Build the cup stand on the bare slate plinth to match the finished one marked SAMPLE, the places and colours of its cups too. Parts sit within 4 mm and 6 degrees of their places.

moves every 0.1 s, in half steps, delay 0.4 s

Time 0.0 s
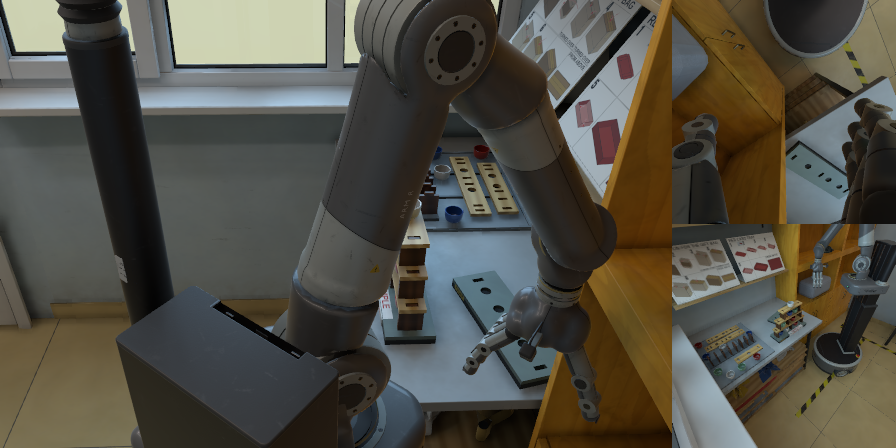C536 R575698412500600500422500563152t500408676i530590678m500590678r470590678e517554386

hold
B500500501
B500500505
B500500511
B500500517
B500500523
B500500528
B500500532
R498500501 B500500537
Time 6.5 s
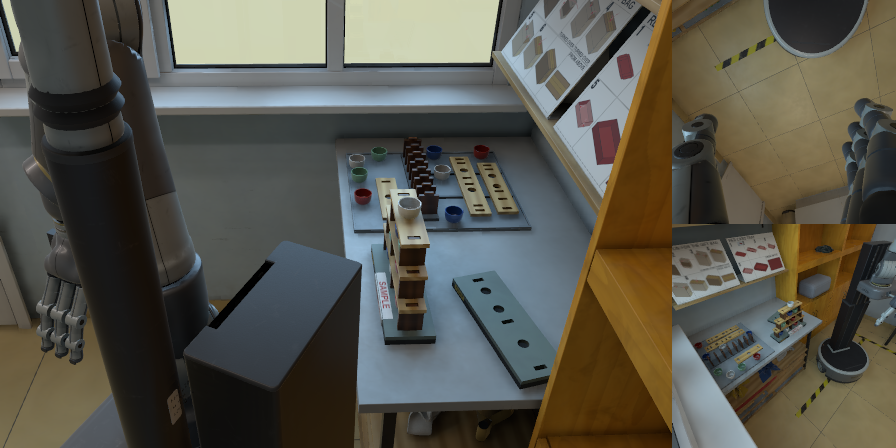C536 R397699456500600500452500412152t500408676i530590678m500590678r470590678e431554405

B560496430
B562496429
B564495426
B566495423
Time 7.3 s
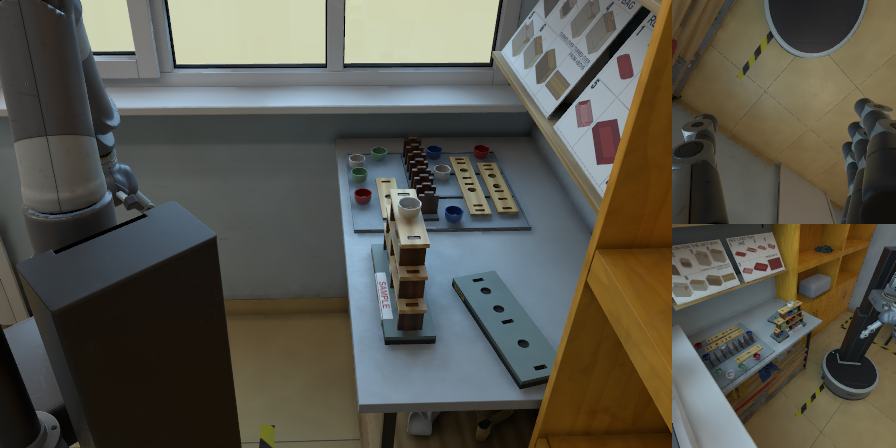C536 R396698508500600500420500440152t500408676i530590678m500590678r470590678e405554448

B572494419
B572494418
R502500500 B571494418
B571494419
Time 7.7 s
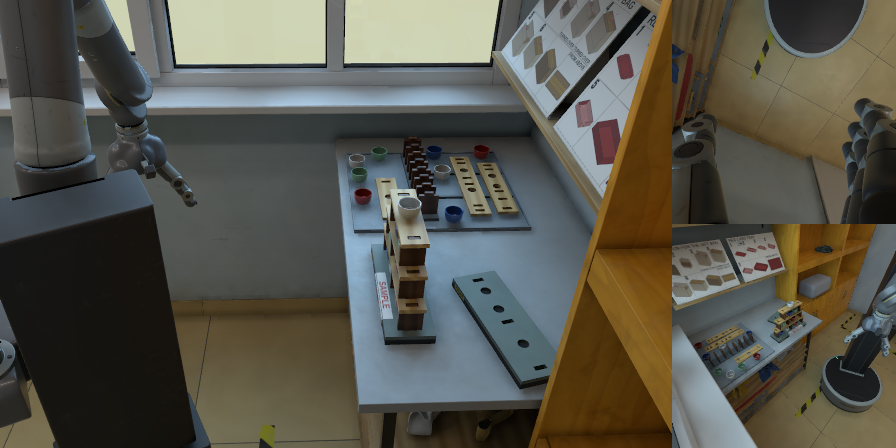C536 R405698538500600500408500462152t500408676i530590678m500590678r470590678e400554478

B571494419
B570494420
B569494421
B567494424
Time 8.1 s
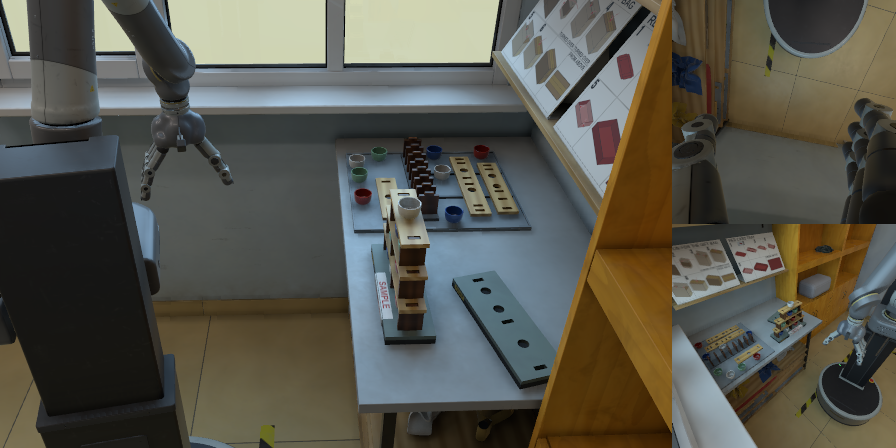C536 R423698565500600500401500487152t500408676i530590678m500590678r470590678e401554508

B565495427
B564495429
B561495431
B559496435
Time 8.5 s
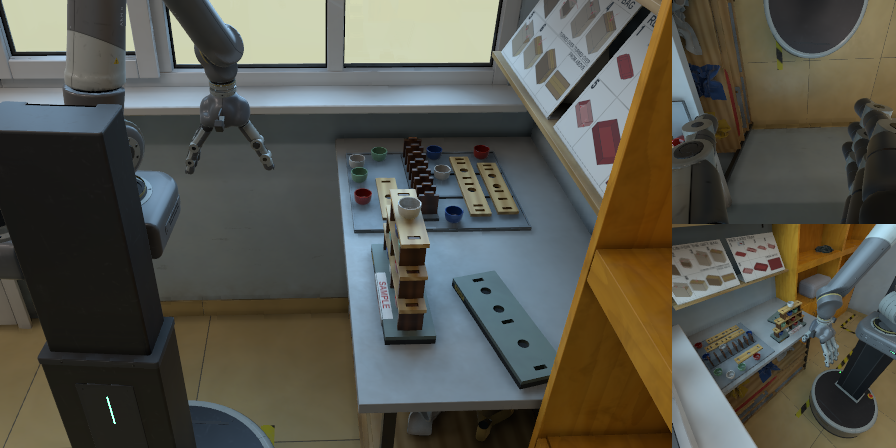C536 R446698586500600500401500513152t500408676i530590678m500590678r470590678e411554536

B556496439
B553496440
R500500500 B550497445
B548497450
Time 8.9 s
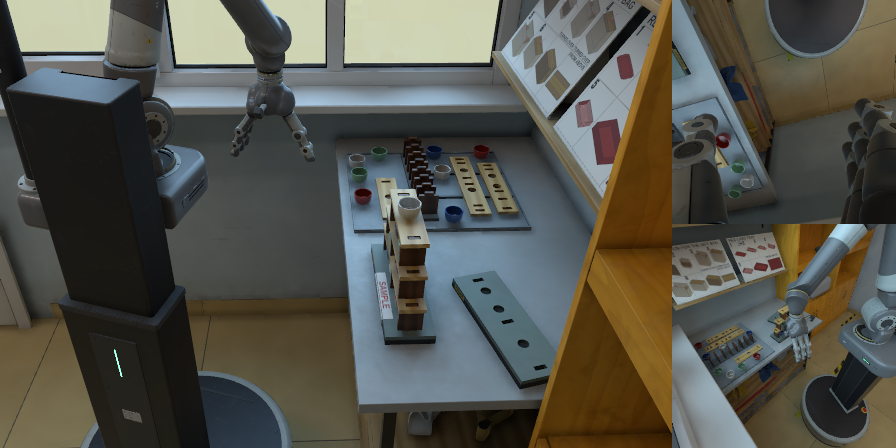C536 R471698599500600500406500535152t500408676i530590678m500590678r470590678e425554559

B544497453
B540498458
B536498463
B533499467
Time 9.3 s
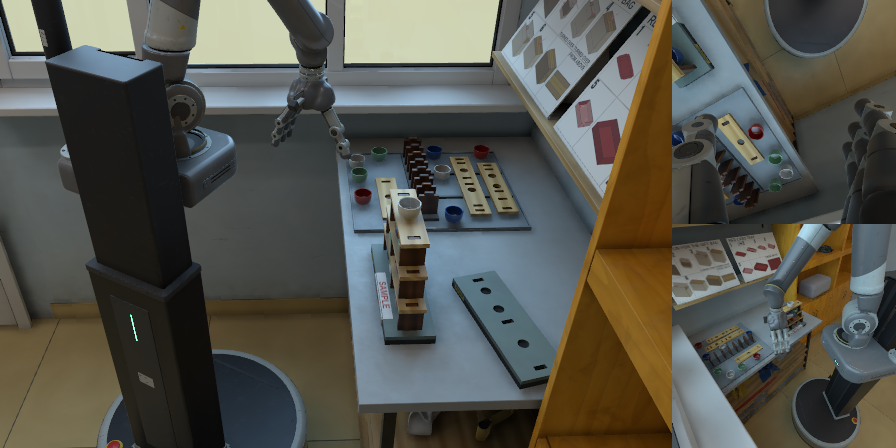C536 R494698606500600500415500553152t500408676i530590678m500590678r470590678e441554574

B529499472
R499500501 B524499476
B520499481
B516500486
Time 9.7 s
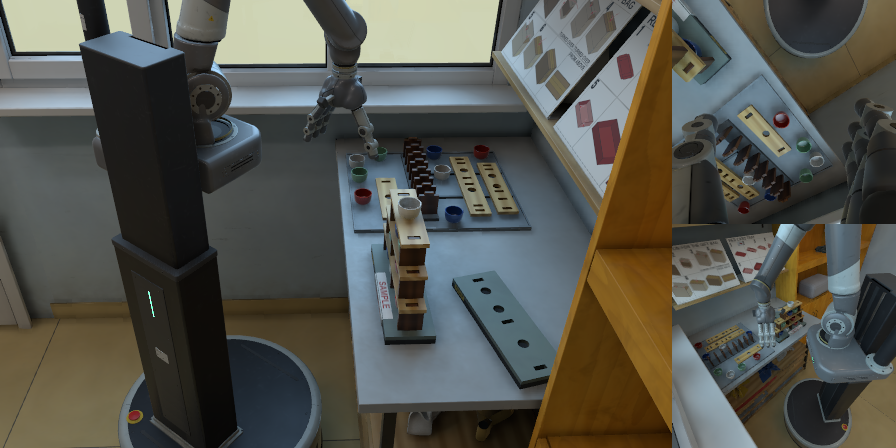C536 R512698607500600500424500565152t500408676i530590678m500590678r470590678e454554584

B512500489
B508500492
B504500495
hold
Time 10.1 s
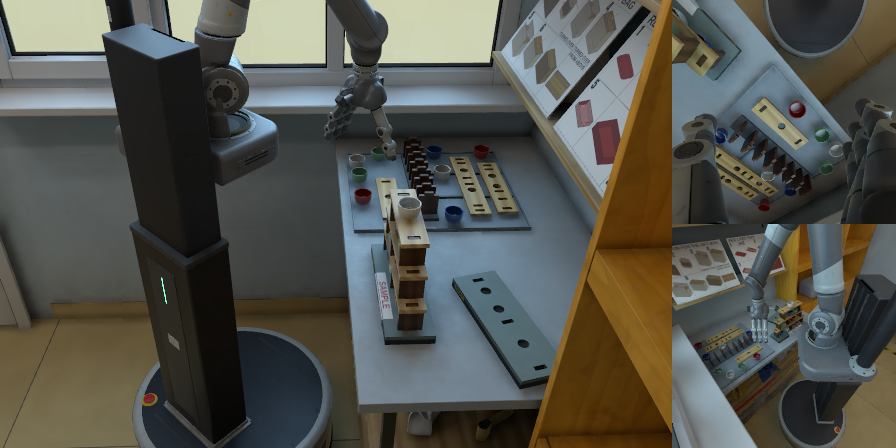C536 R522698608500600500429500571152t500408676i530590678m500590678r470590678e461554589

hold
R503492487500510500500 B500500500
R507486472501520498500
R511478458504532498500
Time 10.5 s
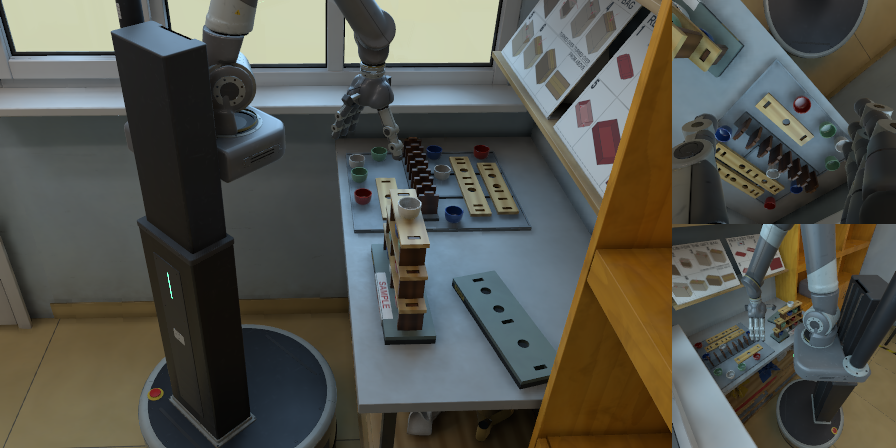C536 R525698609500600500430500572152t500408676i530590678m500590678r470590678e463554590

R513470446504540498500
R515464437503546497500
R515464433503552497500
R518462430503554497500
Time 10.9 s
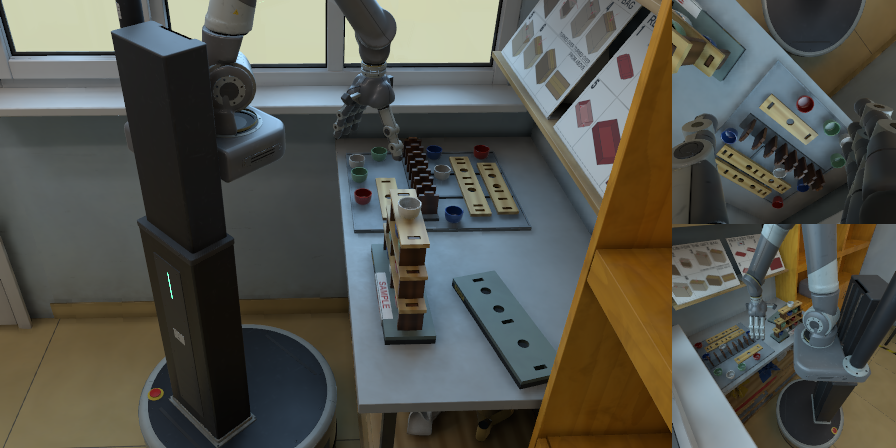C536 R525696605500600501438500579152t500408676i530590678m500590678r470590678e460553588

R518462430503554497500
R518462430503552497500
R518462430501552496500
R517462431500552497500
